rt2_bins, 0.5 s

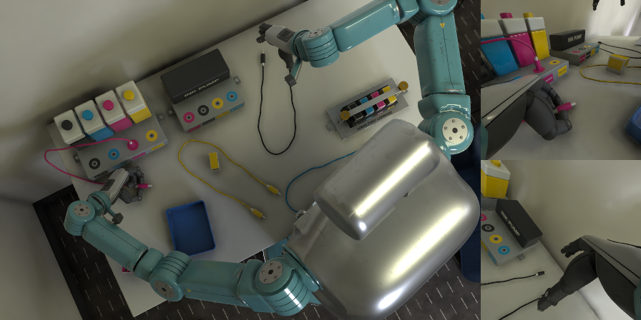R 500 -145 192, 0 0 -100, 100 0 0, 96, tips 15 -12 123, 21 106 124, 4 106 125. L 513 339 -2, -40 -42 -82, -73 68 0, 4, tips 17 -32 107, 19 -58 108, 6 -44 74. Base. Camera 184 260 1407, 14 -12 -98, -67 -74 0

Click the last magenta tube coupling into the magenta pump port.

0 128 128 128 128 128 128 0 128 128 128 128 128 128 128 128 128 128 128 128 128 128 128 255 130 114 120 131 142 120 128 128 124 128 128 128
